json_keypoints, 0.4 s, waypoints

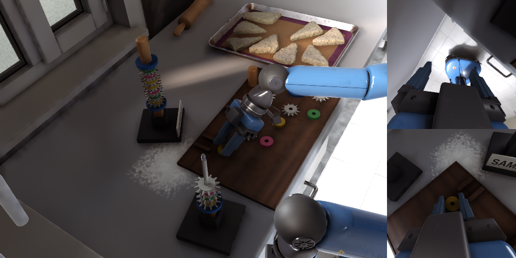R 646 -113 38, 57 36 -74, 53 -85 0, 35. L 488 257 82, 0 0 -100, 0 -100 0, 94. Base. Camera 550 561 818, 17 -67 -72, -98 -14 -10
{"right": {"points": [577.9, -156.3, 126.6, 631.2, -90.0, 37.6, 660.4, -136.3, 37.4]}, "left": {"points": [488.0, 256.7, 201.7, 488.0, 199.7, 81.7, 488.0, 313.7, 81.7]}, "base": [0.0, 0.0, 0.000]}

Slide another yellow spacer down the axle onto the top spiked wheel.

{"right": {"points": [580.4, -118.7, 203.0, 636.3, -56.6, 114.0, 660.2, -94.5, 113.9]}, "left": {"points": [487.9, 256.7, 201.8, 487.9, 199.7, 81.8, 487.9, 313.7, 81.8]}}
